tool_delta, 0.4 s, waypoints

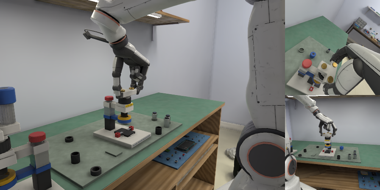R -60 151 780, -5 100 3, 57 0 82, 82, tips 19 15 176, 34 118 178, 9 119 177, -15 61 80, -31 60 72. Base. Camera 359, 0 21 98, 100 -1 0

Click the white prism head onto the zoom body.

R498498510501498500485t504537495i499482499m500483498r500500500l501499500
